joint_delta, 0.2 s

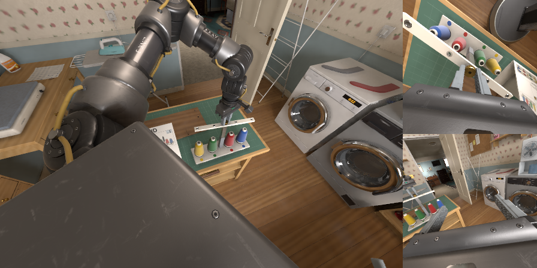R joints -36 26 40 136 -41 6 -132, 371 -360 1104, 88 47 -7, 47 -88 0, 110. L joints 110 32 -126 110 -61 8 -114, 500 257 1053, 0 0 -100, -99 15 0, 23. Torso joints 861. Base. Head 43 54. Camera 104 50 1547, 43 40 -81, 68 -73 0

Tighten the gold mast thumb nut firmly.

R500500500500500500500500 L510493480501519505201489 B500500500 E499500
